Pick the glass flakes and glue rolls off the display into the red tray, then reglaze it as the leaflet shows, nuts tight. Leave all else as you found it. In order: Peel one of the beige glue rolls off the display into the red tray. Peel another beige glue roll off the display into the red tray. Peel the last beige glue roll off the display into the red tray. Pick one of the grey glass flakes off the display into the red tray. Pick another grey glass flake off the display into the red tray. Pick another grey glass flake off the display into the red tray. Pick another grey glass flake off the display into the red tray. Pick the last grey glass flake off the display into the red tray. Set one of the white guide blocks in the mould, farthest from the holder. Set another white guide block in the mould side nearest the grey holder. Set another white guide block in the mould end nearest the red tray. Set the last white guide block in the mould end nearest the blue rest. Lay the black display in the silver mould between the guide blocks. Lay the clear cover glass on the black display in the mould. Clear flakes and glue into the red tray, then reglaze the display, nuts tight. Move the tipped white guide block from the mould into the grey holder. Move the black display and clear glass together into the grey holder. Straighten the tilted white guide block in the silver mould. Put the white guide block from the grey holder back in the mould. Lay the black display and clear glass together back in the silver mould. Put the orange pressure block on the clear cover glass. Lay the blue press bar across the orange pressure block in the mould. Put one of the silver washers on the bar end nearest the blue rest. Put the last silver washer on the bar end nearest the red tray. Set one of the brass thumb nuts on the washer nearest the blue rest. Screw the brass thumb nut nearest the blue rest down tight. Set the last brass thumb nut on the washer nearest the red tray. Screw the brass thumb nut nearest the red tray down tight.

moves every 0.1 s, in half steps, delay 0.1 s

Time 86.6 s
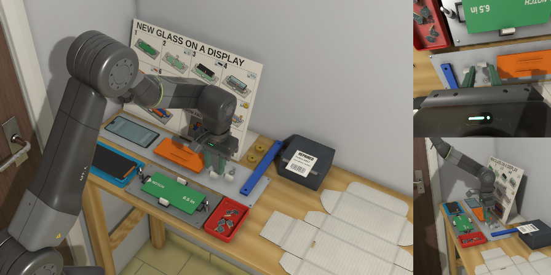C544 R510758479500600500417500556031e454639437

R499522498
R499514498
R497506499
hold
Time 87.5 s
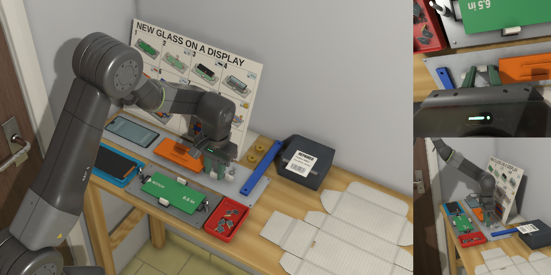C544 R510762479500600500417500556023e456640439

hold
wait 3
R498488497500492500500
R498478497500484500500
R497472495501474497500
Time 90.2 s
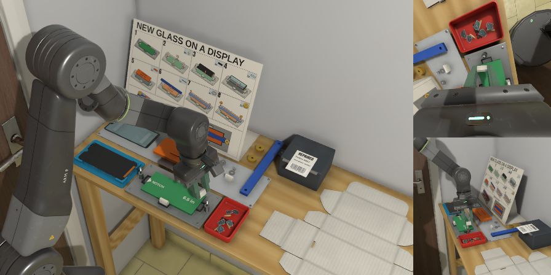C544 R501753454514599499434509425023e442626420

R496518486495468499500
R499518494496478498500
R500516496499490498500
R499510498500496500500
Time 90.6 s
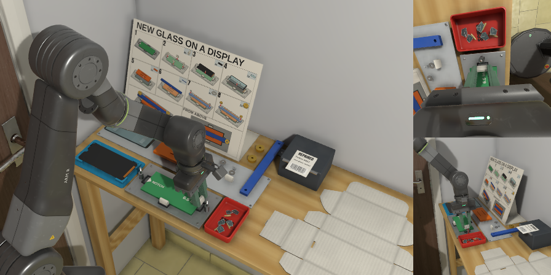C544 R501757452516599499448507415023e444627422

hold
hold
hold
R499504498
R500510500501500497500
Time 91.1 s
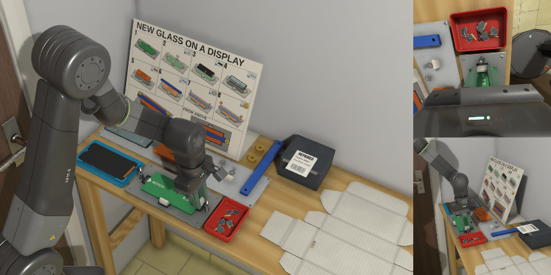C544 R501758452515599499448507415023e444627422

R496508500
R492502498500500500500
R494500497502500511500
R498502497502500520500
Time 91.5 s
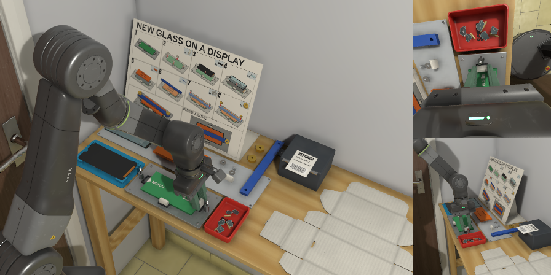C544 R501759452514599500448507415023e445628423

R499502498500500521500
R499502498501500518500
R499504498
R499504498
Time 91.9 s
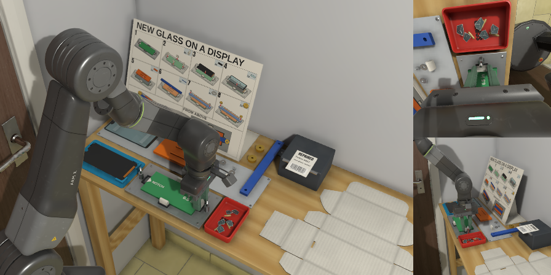C544 R501760452501600501448501415023e449629423

hold
R499500498
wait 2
R499500498498500501510
R499500498498500501508
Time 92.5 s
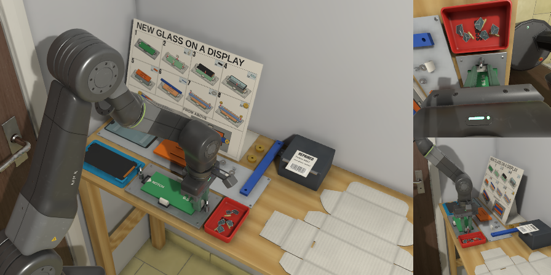C544 R501761452501600500448501415023e450630423

hold
hold
hold
hold
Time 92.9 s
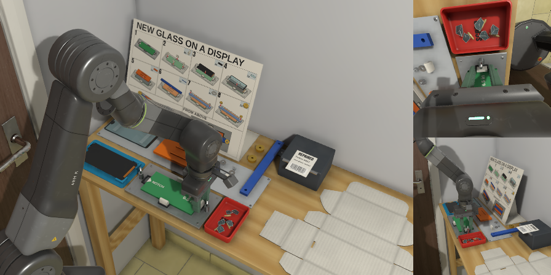C544 R501761452501600500448500415031e450630423

R497490499502502499500
R498478501502508499500
R503470505500522500500
R512468516500542500500
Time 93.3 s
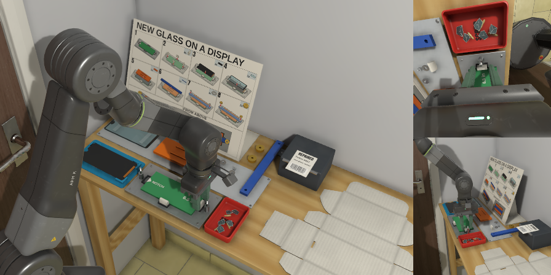C544 R501757452501600500441501419031e448628422

R520476526500556500500
R524488533500562500500
R526494536500564500500
R527498538501564502500
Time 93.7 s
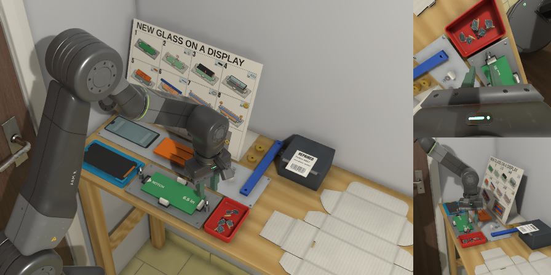C544 R507754459501600500411501454031e450630424

R528498537501562502500
R527498535500562500500
R527498535502564499500
R528500537502564499500
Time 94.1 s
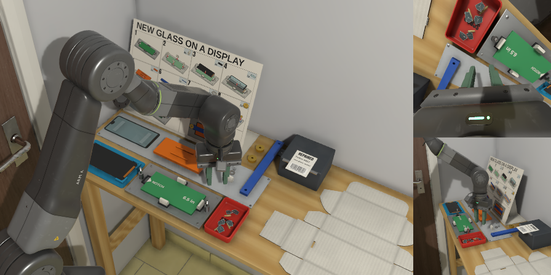C544 R513754467500600500400500500031e454634429

R528500537500564500500
R527500535500564500500
R523502531500556500500
R515508521500546500500
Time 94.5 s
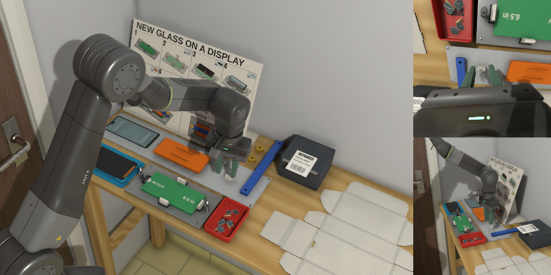C544 R519754475500600500411500545031e458639434

R509508511502530499500
R502504503502512499500
hold
R499498498500500500500
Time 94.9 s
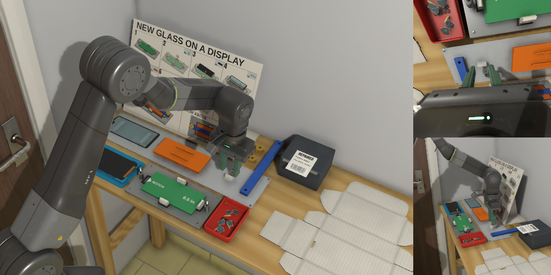C544 R521756477500600500418500557031e459641436

hold
hold
R499510498
R499524498
R499528498
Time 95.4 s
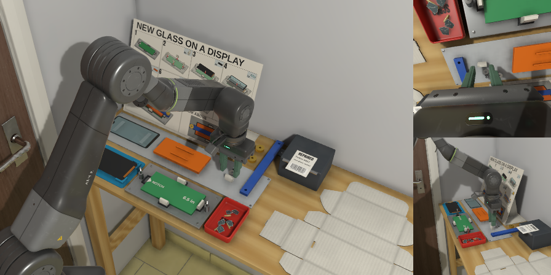C544 R521758477500600500418500557031e460642437

R499522498
R497512499
R496506498
hold
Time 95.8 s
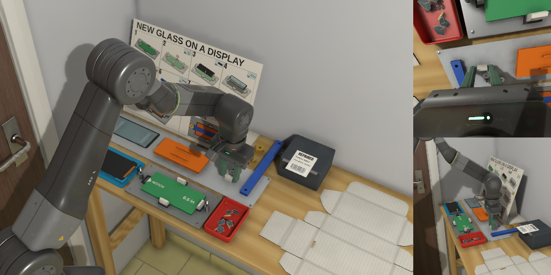C544 R521762477500600500418500557031e461643438

hold
R499498498500500500469
hold
hold
hold
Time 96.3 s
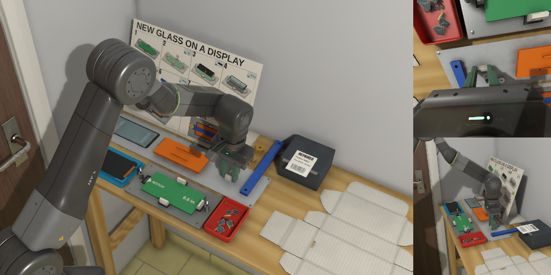C544 R521762477500600500418500557023e462643438

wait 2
R497484499501492502500
R495470499503482501500
R484462496503474501500
R470462497503468501500
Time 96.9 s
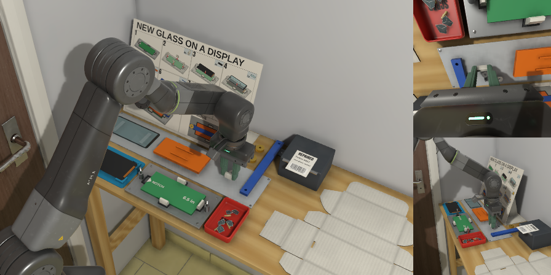C544 R520758477499600501413499549023e459641436

R461470497503464501500
R454478497503462501500
R451486496504464502500
R449492495505464501500
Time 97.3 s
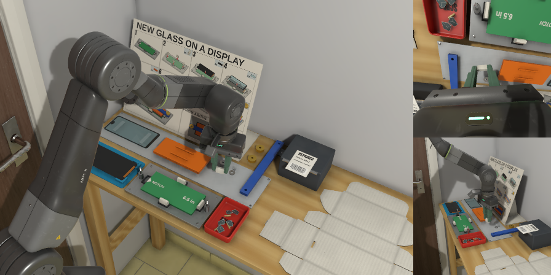C544 R511753477498600503403498524023e453635432

R449496495504464500500
R449498495504464500500
R450498497504464500500
R449498495504464500500
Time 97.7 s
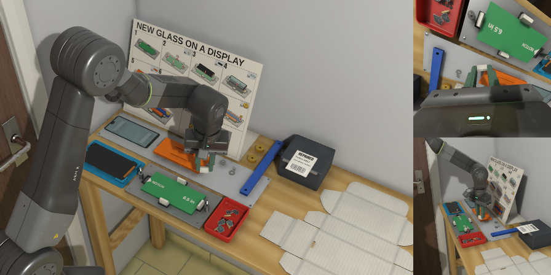C544 R501752476497600506400497496023e447631429

R449498495504464500500
R449498495504464500500
R449498495504464500500
R449498495504464500500
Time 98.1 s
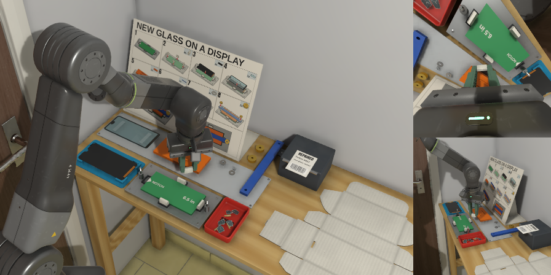C544 R490752475495600508405498469023e441628427

R450498497504464500500
R449500495504464500500
R449498495506464499500
R449498495506466499500
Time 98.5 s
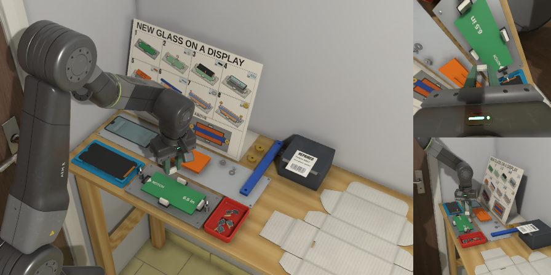C544 R479752474493599510418500443023e436625424

R449500495505466497500
R451504496505464497500
R457512497506464499500
R466520501506468499500
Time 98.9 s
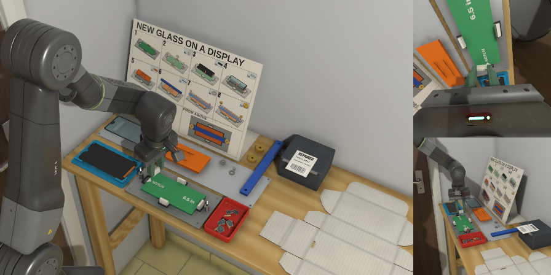C544 R468753474492599512436505423023e431624423

R478524501503478498500
R489520502502490499500
R497510499502496499500
hold
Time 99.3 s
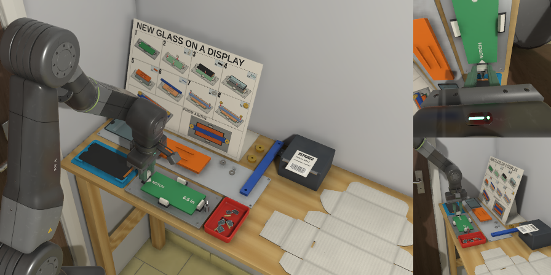C544 R464758474492599514447507415023e431625425

R499500498
hold
hold
hold
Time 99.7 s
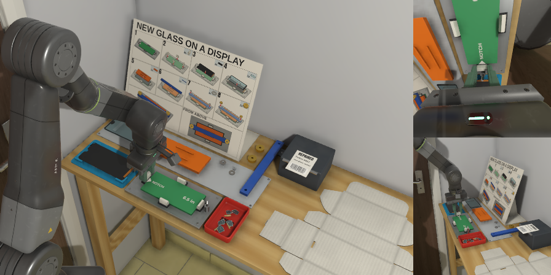C544 R464758474492599514448508415023e431625426

R500498500
hold
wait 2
R497506499
R498510501497500499500
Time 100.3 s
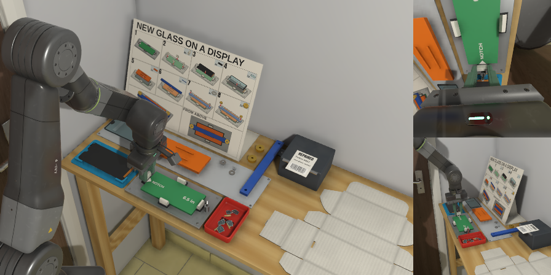C544 R464758475492599514447508415023e432625426

R499508498
R498502497
R498504497493500495500
R498504497482500490500
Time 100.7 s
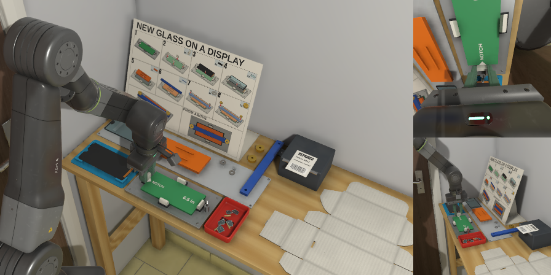C544 R464759474493599512448507415023e431626427

R496506498482500490500
R497508499486500492500
R497510499491500496500
R497512499
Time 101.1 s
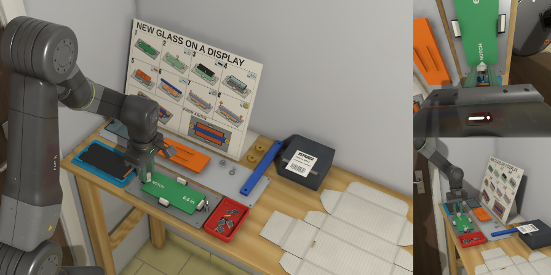C544 R464759475501600501448501415023e429627430

hold
hold
R498504501
R498498501502500503500
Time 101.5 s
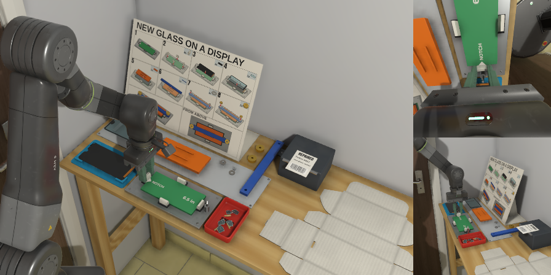C544 R464759475501600500448501415023e429627431

R498494501508500507500
R500492500515500510500
R499492498518500510500
R499494498514500508500
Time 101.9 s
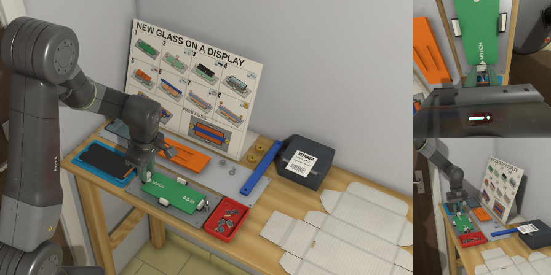C544 R464758475495600508448504415023e431626427

R499496498507500505500
hold
hold
R499504498500502500500
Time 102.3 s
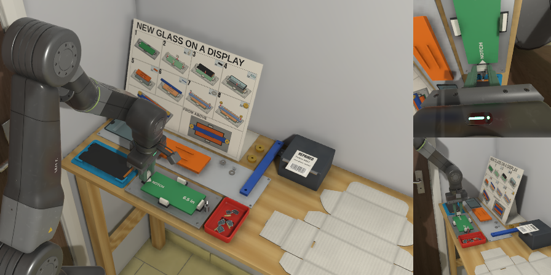C544 R464758475492599513448507415023e431625426

R499510498
R500508496500502500500
R500502493499502498500
R500504493492500493500
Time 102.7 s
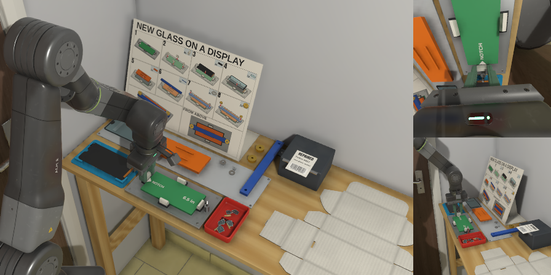C544 R464759475492599513446507416023e432626427

R499504498484500488500
R498504501481500488500
R498506501486500492500
R498508501494500497500
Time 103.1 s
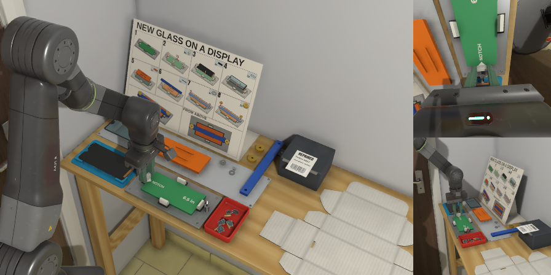C544 R464759474500600502447501415023e429627430

R498510501497500499500
hold
hold
R498504501501500502500
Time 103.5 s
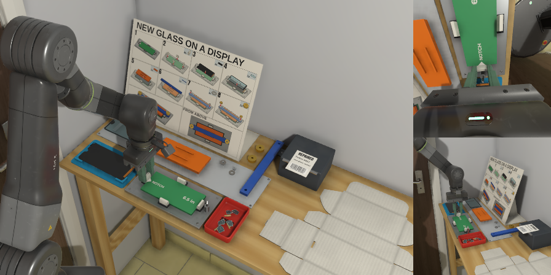C544 R464759474501600500447500415023e429627431

R498498501502500503500
R498494501508500507500
R500492500517500509500
R499490498518500510500
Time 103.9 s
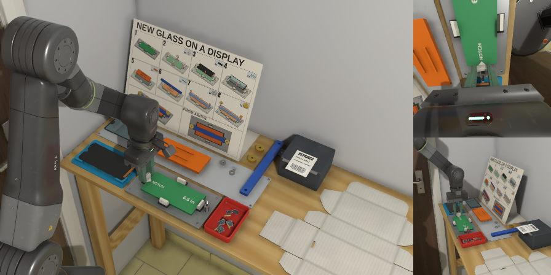C544 R464759475497600504447502416023e430626428

R499494498514500508500
R500496500507500505500
hold
R497498499
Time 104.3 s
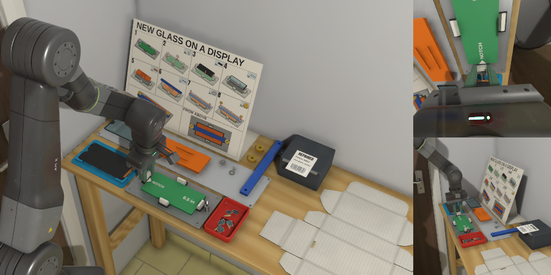C544 R464758475492599513446507416023e431625426

hold
hold
hold
R499506498
R498510497
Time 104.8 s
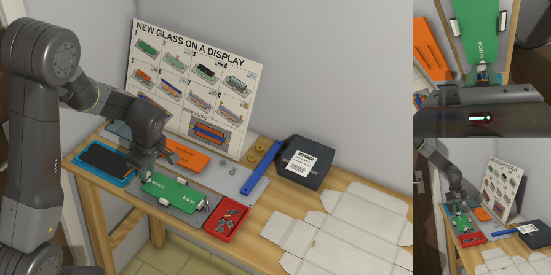C544 R464758475492599513446507416023e431625426

R500508496
R500502493499500498500
R500504496492500493500
R499504498484500488500
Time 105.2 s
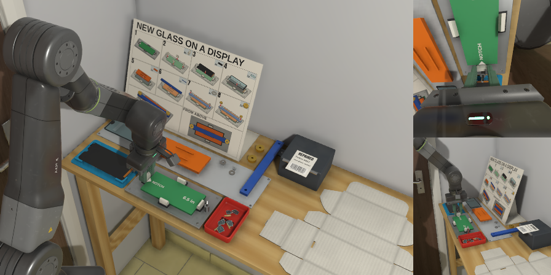C544 R464759474493599512446506416023e431626427

R497502499482500490500
R497502499486500492500
R498504501493500495500
R498504501
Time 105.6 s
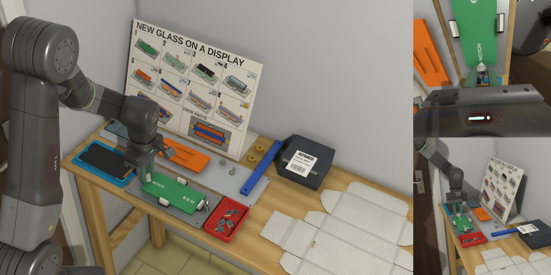C544 R464760474500600500447500415023e429627431

hold
hold
R498496501
R498490501503500501500
R500488500510500506500
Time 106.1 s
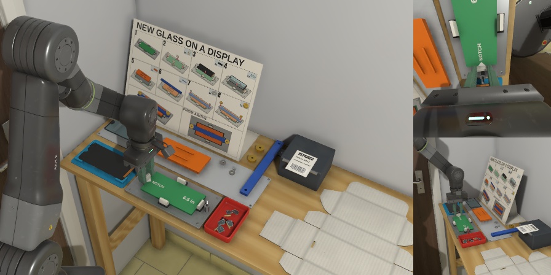C544 R464760474501600500447500415023e429627431

R500488500518500510500
R500490500518500510500
R499494498514500508500
R499496498507500505500
